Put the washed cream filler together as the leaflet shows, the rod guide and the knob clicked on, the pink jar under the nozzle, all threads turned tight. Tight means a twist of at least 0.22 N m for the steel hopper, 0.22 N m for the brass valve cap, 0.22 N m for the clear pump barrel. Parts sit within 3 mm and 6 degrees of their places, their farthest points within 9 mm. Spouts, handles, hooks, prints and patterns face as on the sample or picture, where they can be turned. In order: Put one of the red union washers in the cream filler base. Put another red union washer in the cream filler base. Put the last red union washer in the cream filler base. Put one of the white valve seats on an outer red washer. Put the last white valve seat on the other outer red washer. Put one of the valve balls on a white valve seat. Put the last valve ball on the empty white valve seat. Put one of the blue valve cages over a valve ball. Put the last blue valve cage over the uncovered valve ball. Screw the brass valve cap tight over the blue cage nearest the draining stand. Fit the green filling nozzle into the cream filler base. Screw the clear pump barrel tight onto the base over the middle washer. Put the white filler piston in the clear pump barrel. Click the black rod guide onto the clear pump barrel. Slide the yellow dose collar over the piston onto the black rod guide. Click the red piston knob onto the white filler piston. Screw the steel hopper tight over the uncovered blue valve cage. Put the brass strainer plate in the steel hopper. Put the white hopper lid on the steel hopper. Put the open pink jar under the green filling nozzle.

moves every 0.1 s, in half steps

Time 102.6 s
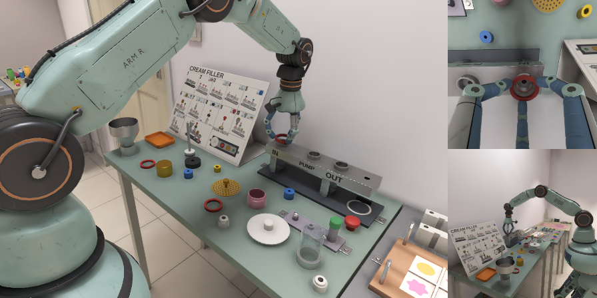C528 R546593450499600502476497597047t500472646i530517646m473516646e490495393

R496520498
R500520500
R500516500
R500510500
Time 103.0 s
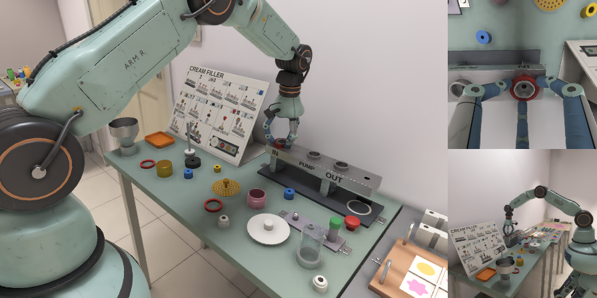C528 R546597450499600503476497597047t500472646i530517646m473516646e490496394

hold
hold
R500500500t500504499i493496498m505496498
R500498500t500501500i498499500m502499500
Rt500499500i501501500m499501500
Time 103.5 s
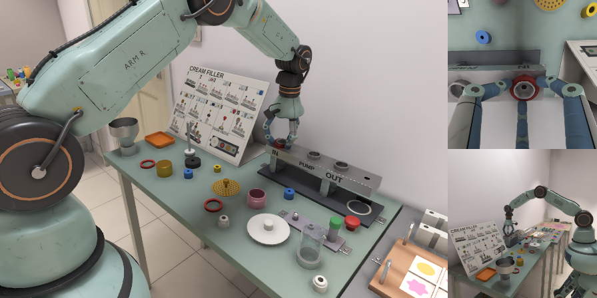C528 R546597450499600502476497597047t500471646i530517646m473515646e490496394

R498496499t500497500i503502500m497502500
R491490500t500495500i504502500m496503500
R477484503t500497500i501500500m499501500
R449482506t500493500i504502500m495503500
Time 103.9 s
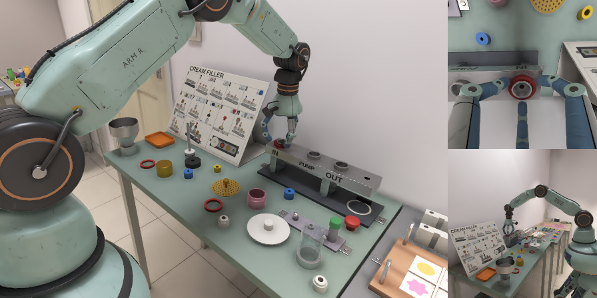C528 R544595450499600503476497597055t500467647i533519647m470518647e489493393

R422482510t500494500i501501500m496502500
R405486513
R396494514
R392500512
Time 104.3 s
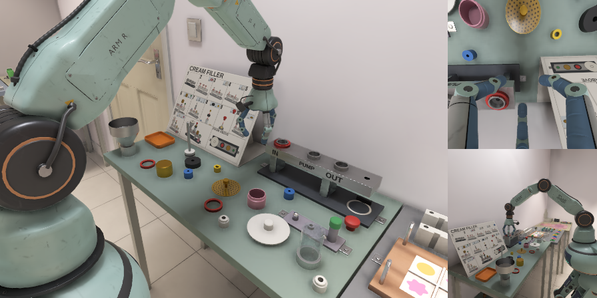C528 R524592453500600503475497597063t500461647i535520647m466520647e478484393

R392502512
R391504514
R393508515
R391510514497500501500
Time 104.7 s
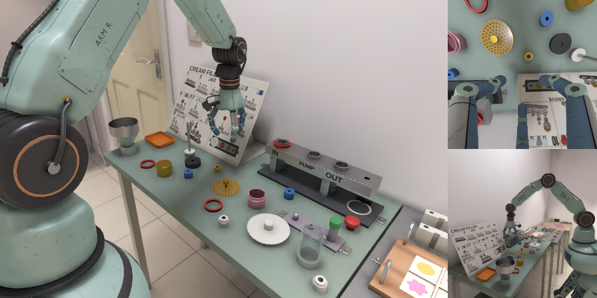C528 R501593456500600502476498597063t500461647i535520647m466520647e467477393

R391512514
R393514515
R393518515
R392522512
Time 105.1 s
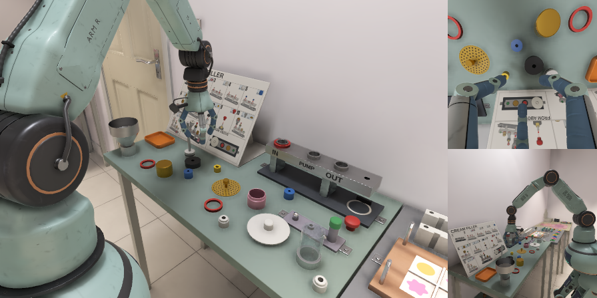C528 R478596459500600501476499597063t500461647i535520647m466520647e457476396

R394524513499500502500
R393528515
R396532514
R401538512
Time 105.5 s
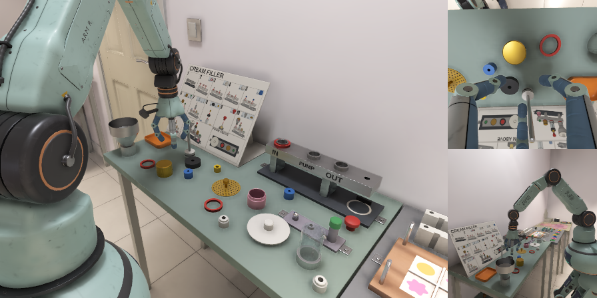C528 R455602461500600500476500597063t500461647i535520647m466520647e447477400

R403546513
R416556512
R435560509
R461550505
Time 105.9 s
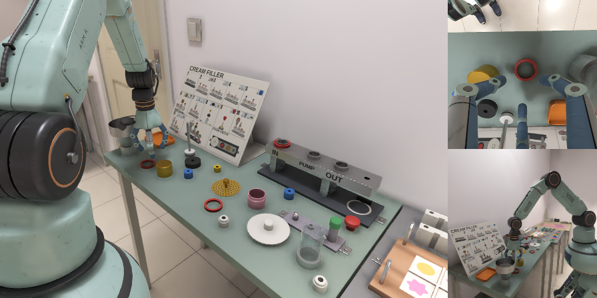C528 R437614464500600500476500597063t500461647i535520647m466520647e439484407

R484534502
R496518500
hold
hold
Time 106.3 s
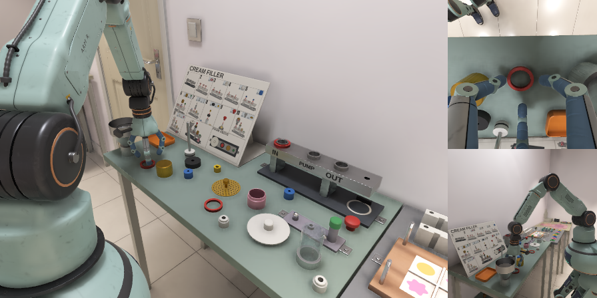C528 R435619464500600501476499597063t500461647i535520647m466520647e438487410

hold
R499508493
R495518487
R495524487
R497524492
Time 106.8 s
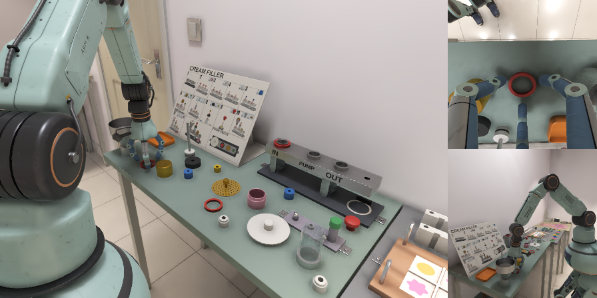C528 R434622462500600501476499597063t500461647i535520647m466520647e438488410

R498516499
R500506500
hold
Rt500504500i495497500m504497500
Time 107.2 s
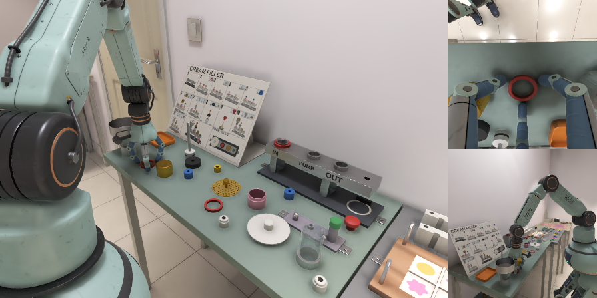C528 R434623461500600500476499597063t500461646i535520646m466520647e438489411

Ri491495500
Rt500505500i495497500
Rt500505500i496498500m504498500
Rt500505500i497498500m504498500
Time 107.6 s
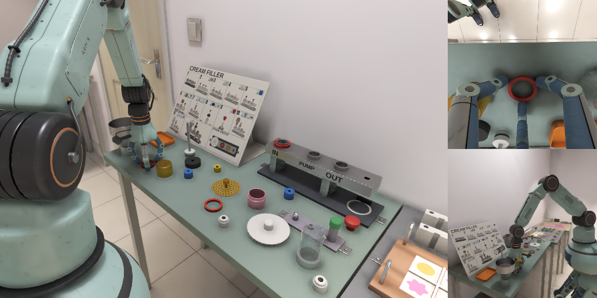C528 R434623461500600500476500597053t500464647i529517646m471517647e438489411

R499504502500500500500t500505500m504498500
Rt500505500
Rt500501500m501500500
Rt500504498i494497498m505497498
Rt500507498i491495497m509495497
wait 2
R503490499
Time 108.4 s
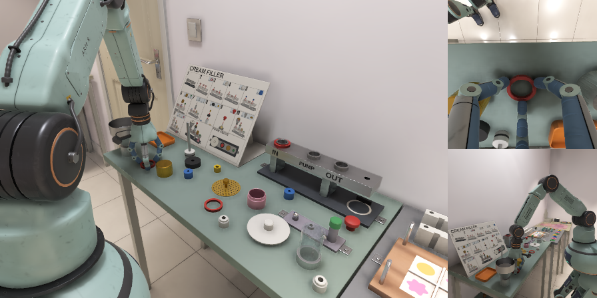C528 R434623461500600500476500597047t500467646i527515646m474515646e438489411

R509472500
R526446496
R544430489
R566428483
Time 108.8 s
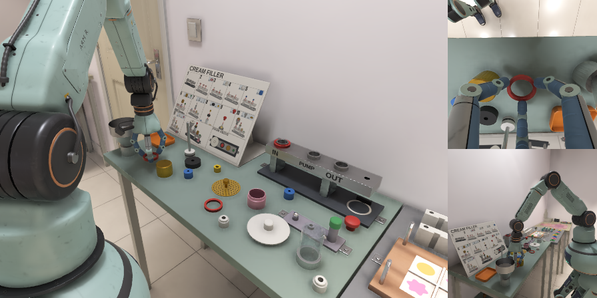C528 R439613460500600501476499597047t500467646i527515646m474515646e440482405

R582436481
R595444478
R600452476
R602462476
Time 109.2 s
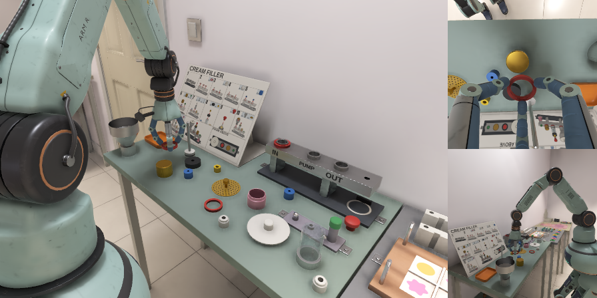C528 R458601456499600501476499597047t500467646i527515646m474515646e449474396

R602466476
R604470475499500497500
R606472476
R607476474
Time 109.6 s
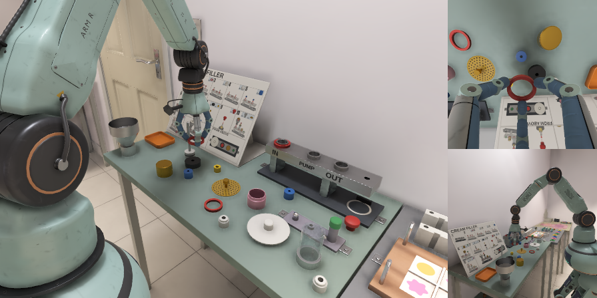C528 R481594451499600501476499597047t500467646i527515646m474515646e458472391

R604480475
R607482474
R606484476
R607486474
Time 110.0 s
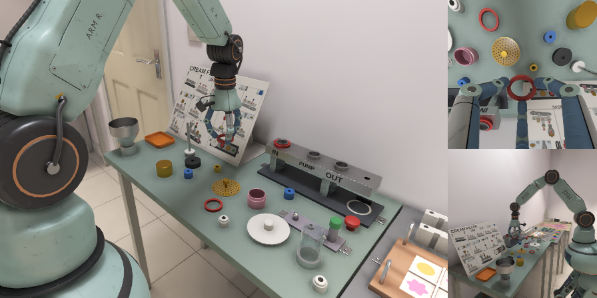C528 R504590445499600501476499597047t500467646i527515646m474515646e467473388

R607488474
R607490474
R607492474
R609494475
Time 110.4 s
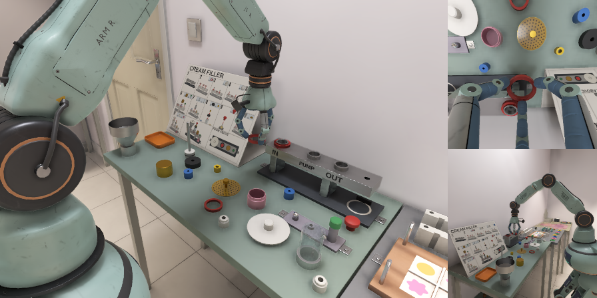C528 R527588440499600501476499597047t500467646i527515646m474515646e477477386

R609498475
R607502474
R607504474
R600510476
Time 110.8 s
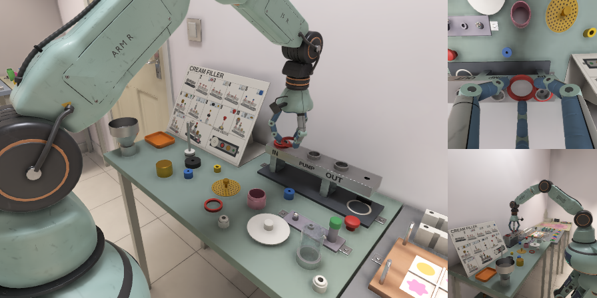C528 R550588434499600501476499597047t500467646i527515646m474515646e490486385

R589516480499500497500
R562518488
R536520492
hold
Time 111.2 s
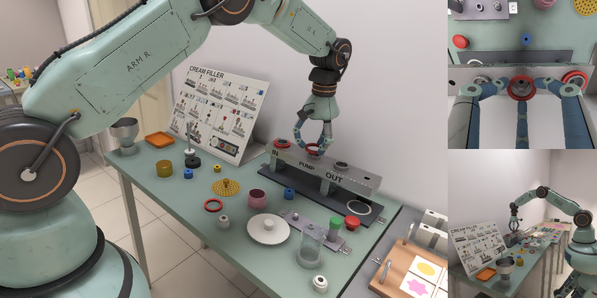C528 R565591431500600500476500597047t500467646i527515646m474515646e498496385

R503504499
hold
hold
R498506504
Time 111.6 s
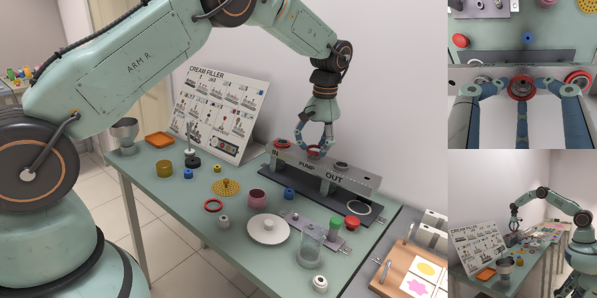C528 R565592431500600500476500597047t500467646i527515646m474515646e499496385

R498512506
R498516504
R499518502
R500518500
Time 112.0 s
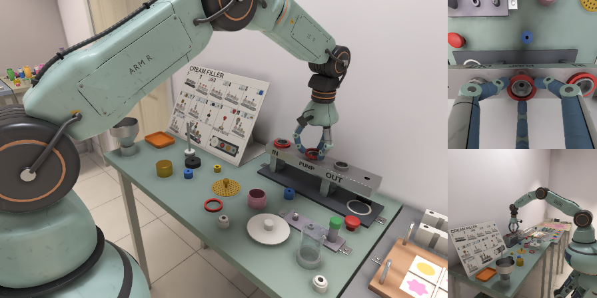C528 R565596432500600500476500597047t500467646i527515646m474515646e499497386

R500514500
R500508500
hold
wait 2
Rt500503499i496497499m504498499
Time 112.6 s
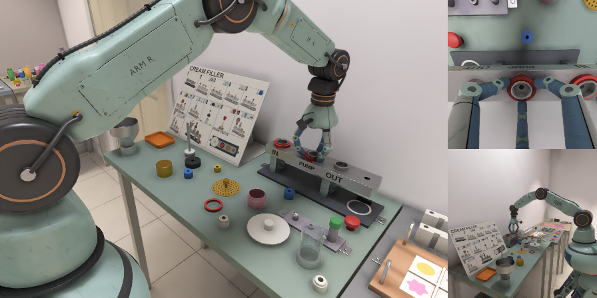C528 R565597432500600500476500597047t500467646i527515646m474515646e499498386

R500498500t500501500i499500500m501500500
Rt500498500i502501500m498501500
R500496500t500496500i504502500m496502500
R496488498t500496500
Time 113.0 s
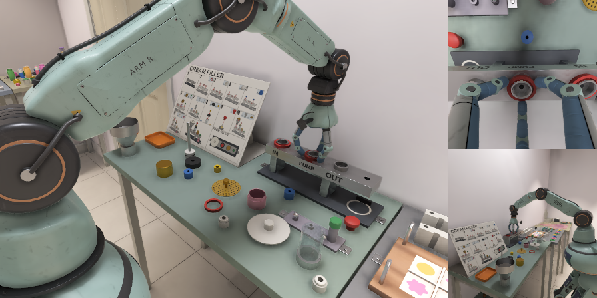C528 R565597432500600500476500597051t500465646i529516646m472516646e499498386

R487478494t500498500m497502500
R462472481t500498500i504502500m496503500
R436474468500502500500t500498500i503502500
R415486459499504502500i503502500m497502500
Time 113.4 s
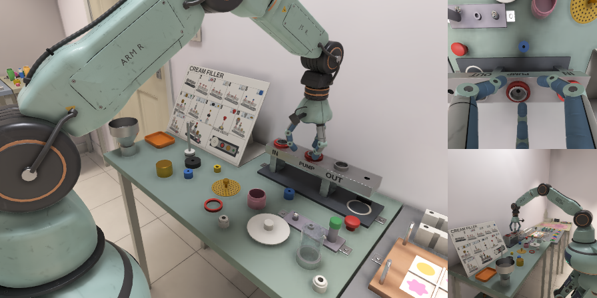C528 R557592428500600501476500597060t500462646i533518646m468519646e493488383

R405502457499506502500
R403516458499506502500
R402526460499506502500
R403532462499508502500
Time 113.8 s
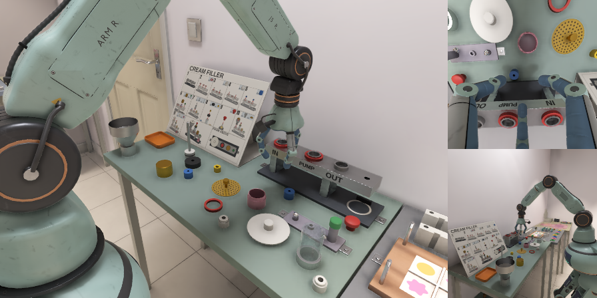C528 R536594419500600500481500598063t500461646i534519646m466520646e482475378

R404536465499508502500
R404540469499506502500
R403544471500506500500
R406550475500506500500
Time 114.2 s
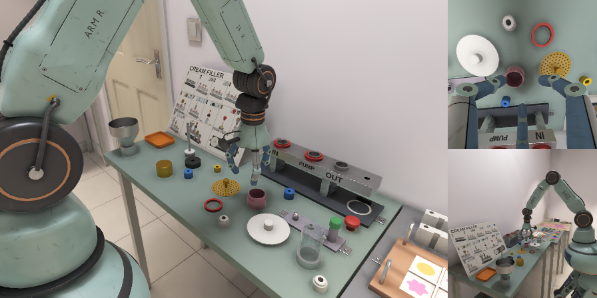C528 R515603412500600500486500599063t500461646i534519646m466520646e475470378

R409554478499506502500
R415556485499506502500
R425556492
R451544496499502502500
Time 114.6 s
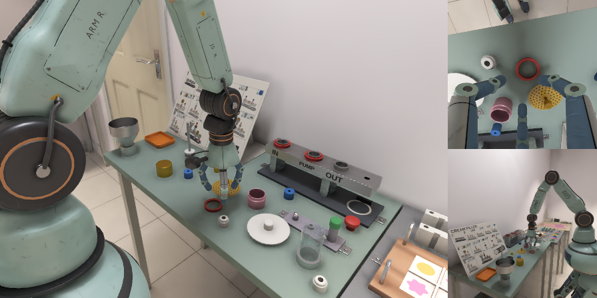C528 R497614408500600500490500599063t500461646i534519646m466520646e472472383

R472532499
R487516501
hold
hold
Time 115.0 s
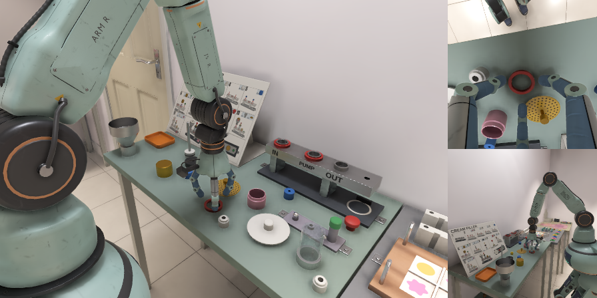C528 R493619408500600500490500600063t500461646i534519646m466520646e472474386

hold
R501508498
R500518496
R500522496
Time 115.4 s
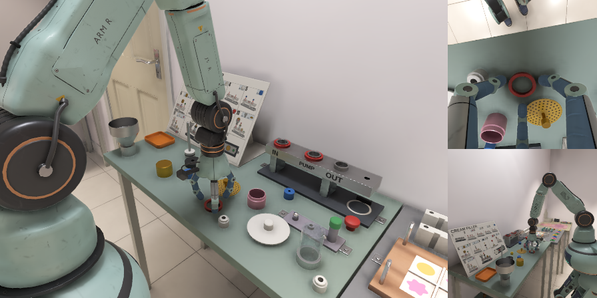C528 R493621407500600500490500600063t500461646i534519646m466520646e473475387

R501520498
R501514498
hold
hold
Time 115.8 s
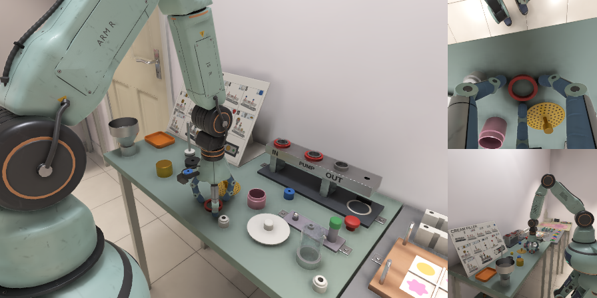C528 R493623407500600500490500600063t500461646i534520646m466520646e475477388

Rt500505500i495497500m504497500
Ri492495500m508495500
Rm504498500
Rt500505500i496498500m504498500
Ri497498500m503498500
